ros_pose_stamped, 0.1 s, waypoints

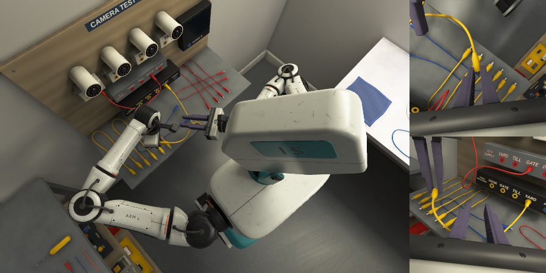R 428 39 145, 73 60 -34, 63 -77 0, 28. L 416 180 132, 0 0 -100, -79 61 0, 12. Base. Camera 80 234 1038, 25 -24 -94, -60 -80 4
right_pose: {position: {x: 0.4277, y: 0.0389, z: 0.1449}, orientation: {x: -0.771, y: -0.276, z: -0.541, w: 0.193}}
right_gripper: {position: 0.0277}
left_pose: {position: {x: 0.4161, y: 0.1797, z: 0.1323}, orientation: {x: -0.439, y: 0.898, z: 0.002, w: 0.001}}
left_gripper: {position: 0.0125}
base: {forward: 0.0000, left: 0.0000, turn_left: 0.000}

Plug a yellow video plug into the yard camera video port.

right_pose: {position: {x: 0.4016, y: 0.0886, z: 0.1612}, orientation: {x: -0.753, y: -0.321, z: -0.529, w: 0.224}}
left_pose: {position: {x: 0.4162, y: 0.1797, z: 0.1322}, orientation: {x: -0.439, y: 0.898, z: 0.001, w: 0.001}}
left_gripper: {position: 0.0000}
